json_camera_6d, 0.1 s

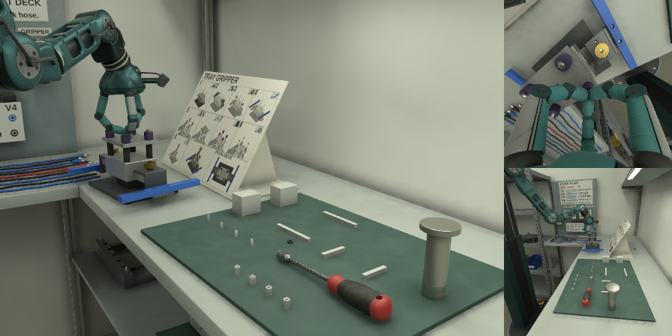R -288 -77 1119, 0 97 25, -44 23 -87, 5, tips 0 -10 136, 10 6 137, -10 6 137. Base. Camera 361, 0 -97 -26
{"arm": {"position": [-0.288, -0.077, 1.119], "rotation": [0.896, 0.110, -0.429, -0.443, 0.230, -0.866], "gripper": 0.005, "thumb": [0.000, -0.010, 0.136], "index": [0.010, 0.006, 0.137], "middle": [-0.010, 0.006, 0.137]}, "base": [0.000, 0.000, 0.000]}

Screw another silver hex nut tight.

{"arm": {"position": [-0.288, -0.076, 1.120], "rotation": [0.835, 0.138, -0.533, -0.550, 0.214, -0.807], "gripper": 0.003, "thumb": [0.000, -0.010, 0.135], "index": [0.007, 0.004, 0.135], "middle": [-0.006, 0.004, 0.135]}, "base": [0.000, 0.000, 0.000]}
